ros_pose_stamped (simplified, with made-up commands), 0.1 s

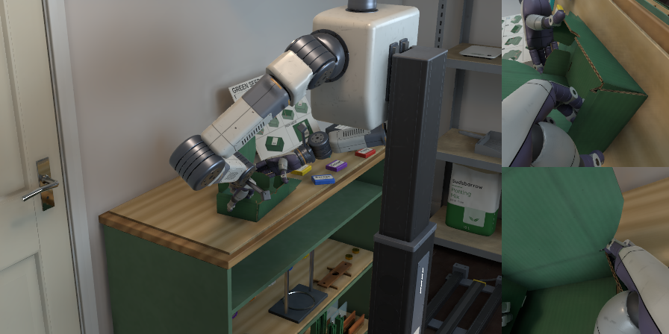R 399 -101 58, -2 89 -46, 99 -3 -12, 96, tips 21 -32 110, 19 129 108, 4 125 112, -12 127 108, -28 118 91. L 385 80 51, 50 0 -87, -4 100 -3, 35, tips 15 -24 124, 24 -78 125, 6 -72 125, -10 -40 66, -21 -39 59. Base. Camera -678 1542 903, 53 -76 -38, -82 -57 0
right_pose: {position: {x: 0.3995, y: -0.1006, z: 0.0580}, orientation: {x: -0.636, y: -0.571, z: -0.336, w: 0.395}}
right_gripper: {position: 0.0960}
right_thumb: {thumb_x: 0.0206, thumb_y: -0.0322, thumb_z: 0.1103}
right_index: {index_x: 0.0192, index_y: 0.1287, index_z: 0.1083}
right_middle: {middle_x: 0.0043, middle_y: 0.1248, middle_z: 0.1120}
right_ring: {ring_x: -0.0124, ring_y: 0.1272, ring_z: 0.1076}
right_little: {little_x: -0.0285, little_y: 0.1180, little_z: 0.0913}
left_pose: {position: {x: 0.3847, y: 0.0804, z: 0.0512}, orientation: {x: -0.022, y: 0.965, z: -0.007, w: 0.259}}
left_gripper: {position: 0.0353}
left_thumb: {thumb_x: 0.0152, thumb_y: -0.0244, thumb_z: 0.1243}
left_index: {index_x: 0.0238, index_y: -0.0777, index_z: 0.1253}
left_middle: {middle_x: 0.0059, middle_y: -0.0718, middle_z: 0.1254}
left_ring: {ring_x: -0.0103, ring_y: -0.0402, ring_z: 0.0660}
left_little: {little_x: -0.0213, little_y: -0.0392, little_z: 0.0594}
base: {forward: 0.0000, left: 0.0000, turn_left: 0.000}

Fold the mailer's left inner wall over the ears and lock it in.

right_pose: {position: {x: 0.3982, y: -0.0988, z: 0.0564}, orientation: {x: -0.633, y: -0.577, z: -0.339, w: 0.388}}
right_thumb: {thumb_x: 0.0150, thumb_y: -0.0276, thumb_z: 0.1134}
right_index: {index_x: 0.0209, index_y: 0.1254, index_z: 0.1107}
right_middle: {middle_x: 0.0041, middle_y: 0.1242, middle_z: 0.1121}
right_ring: {ring_x: -0.0123, ring_y: 0.1274, ring_z: 0.1074}
right_little: {little_x: -0.0286, little_y: 0.1186, little_z: 0.0906}
left_pose: {position: {x: 0.3854, y: 0.0857, z: 0.0402}, orientation: {x: -0.031, y: 0.966, z: 0.025, w: 0.256}}
left_gripper: {position: 0.0318}
left_thumb: {thumb_x: 0.0152, thumb_y: -0.0284, thumb_z: 0.1243}
left_index: {index_x: 0.0230, index_y: -0.0776, index_z: 0.1253}
left_middle: {middle_x: 0.0069, middle_y: -0.0716, middle_z: 0.1251}
left_ring: {ring_x: -0.0104, ring_y: -0.0403, ring_z: 0.0661}
left_little: {little_x: -0.0209, little_y: -0.0392, little_z: 0.0603}
base: {forward: 0.0000, left: -0.0002, turn_left: -0.001}
